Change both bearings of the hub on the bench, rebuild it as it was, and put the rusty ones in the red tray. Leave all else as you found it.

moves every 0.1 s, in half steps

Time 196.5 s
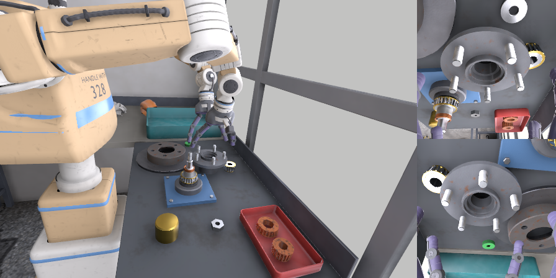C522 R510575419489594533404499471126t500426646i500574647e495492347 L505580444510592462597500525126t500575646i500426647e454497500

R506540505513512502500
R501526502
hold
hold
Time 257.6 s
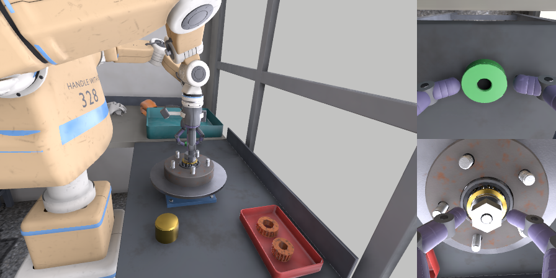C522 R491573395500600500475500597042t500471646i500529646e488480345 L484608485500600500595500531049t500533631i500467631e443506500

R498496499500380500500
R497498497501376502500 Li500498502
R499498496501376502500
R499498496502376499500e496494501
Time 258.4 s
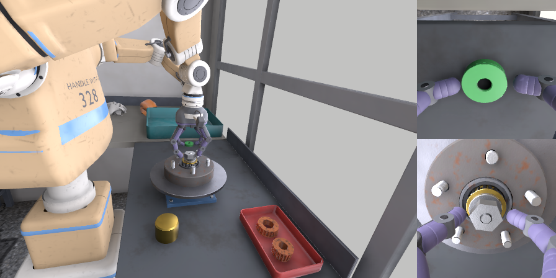C522 R491573395499600500409499459042t500471646i500529646e485476346 L484608485500600500595500531049t500533631i500467631e443506500

R499498496502380499500e501502502
R497498497502378499500e502504501
R499496496500378500500e502506501
R499498498500374500500e499502502
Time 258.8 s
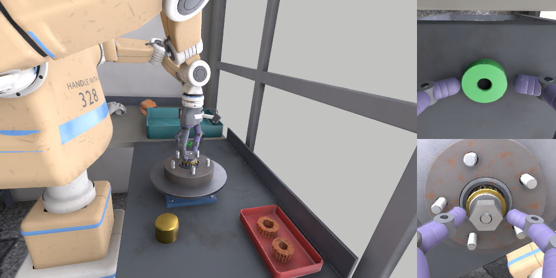C522 R491573395500600500463500407042t500471646i500529646e485476346 L484608485500600500595500531049t500533631i500467631e443506500

R498498499500378500500e499502502
R498498499502378499500e501502502
R497498497502376499500e500500500
R499498496500378500500e499500502
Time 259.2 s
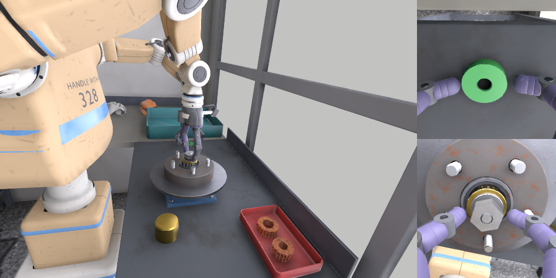C522 R491573395500600500556500417042t500471646i500529646e485475346 L484608485500600500595500531049t500533631i500467631e443506500

R499496498500378500500e501504502 Li500499502
R499496498500384500500e501504502
R499498496502424499500
R497498497502472499500
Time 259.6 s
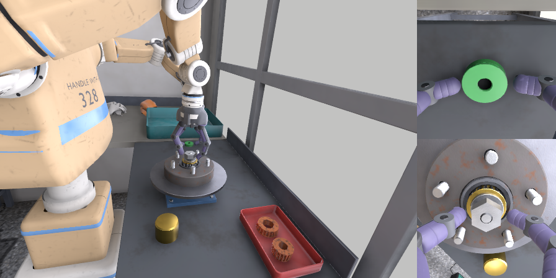C522 R491573395500600500595500469042t500471646i500529646e485475346 L484608485500600500595500531049t500533631i500468631e443506500

Li500498502
R499498498500500500500
R499498498
hold
Rt500504500i500496500
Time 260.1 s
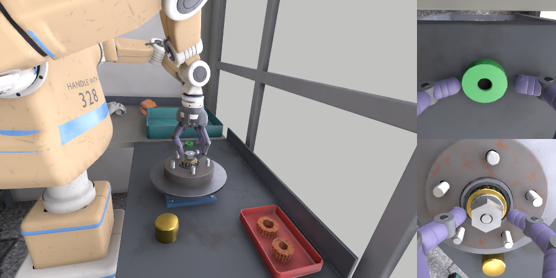C522 R491573395500600500595500469042t500471646i500529646e485475346 L484608485500600500595500531049t500533631i500468631e443506500

hold
Rt500504500i500496500
Rt500504500i500496500
Rt500504500i500496500
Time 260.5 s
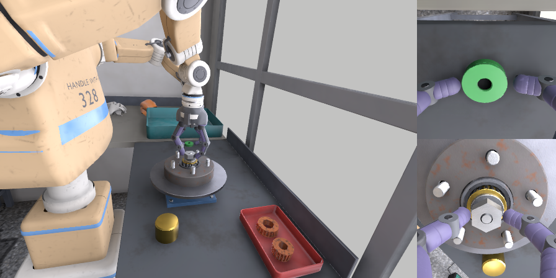C522 R491573395500600500595500469032t500476646i500524646e485475346 L484608485500600500595500531049t500533631i500468631e443506500

Rt500504500i500496500
Rt500504500i500496500
Rt500499500i500496500
R499498496500508500500t500510497i500484495
R499498496500548500500t500522490i500468485
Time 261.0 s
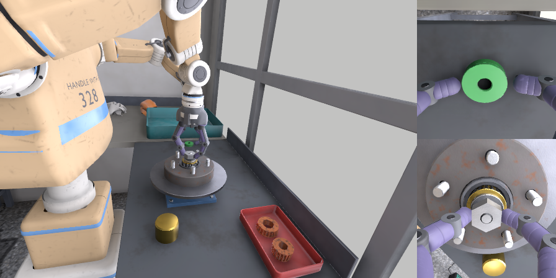C522 R491573395500600500594500467027t500478646i500521647e485475346 L484608485500600500595500531049t500533631i500468631e443506500

R498498499500592500500t500532484i500458475
R498498499500618500500
R499496498500624500500t500531484i500458474
R499496496500624500500
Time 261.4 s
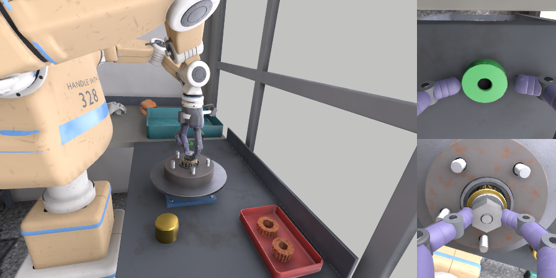C522 R491574395500600500547500412023t500480645i500520646e488480345 L484608485500600500595500531049t500533631i500468631e443506500

R499496496500622500500
R499496496500622500500
R499496496500622500500e503512503
R499496496500622500500
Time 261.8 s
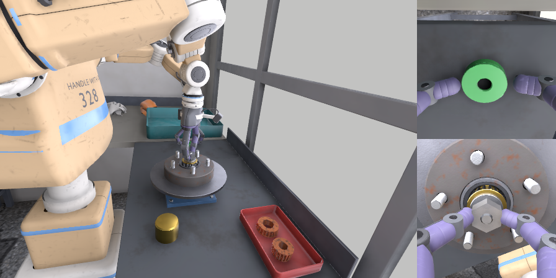C522 R491574395500600500463500407023t500480645i500520646e491485344 L484608485500600500595500531049t500533631i500467631e443506500

R497496497500622500500e497500505
R497496497500622500500e497500505
R497496497500620500500e497500505 Li500498502
R497496497500624500500e497500505
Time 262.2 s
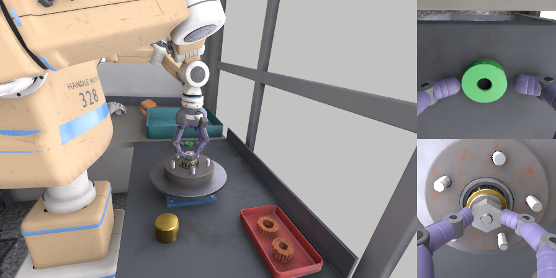C522 R491574395500600500405500468023t500480645i500520646e491485344 L484608485500600500595500531049t500533631i500467631e443506500

R497496497500624500500e497500505
R497496497500622500500e499502502
R497496497500624500500e499502502
R497496497500622500500e499500502
